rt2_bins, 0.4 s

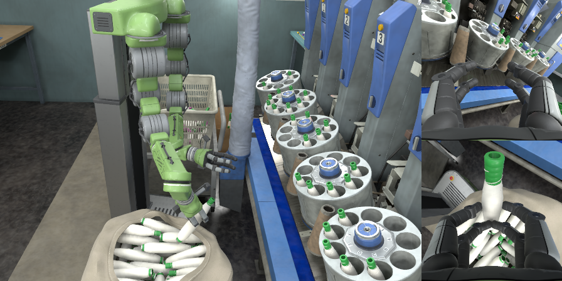R 299 -423 725, 14 42 -89, 72 -67 -20, 32, tips 18 -23 146, 18 25 146, -18 5 140, -18 -7 141. L 395 -187 801, 97 -26 -1, -24 -90 37, 54, tips 18 35 147, 18 -35 146, -18 -34 147, -18 35 147. Base. Camera 464 -1323 1566, -12 86 -50, 99 15 3

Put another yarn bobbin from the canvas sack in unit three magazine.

0 191 159 143 147 83 158 221 128 128 128 128 128 128 128 128 128 128 128 128 144 108 144 136 143 109 146 128 128 128 128 128 128 128 128 128 128 128 128 128 128 128
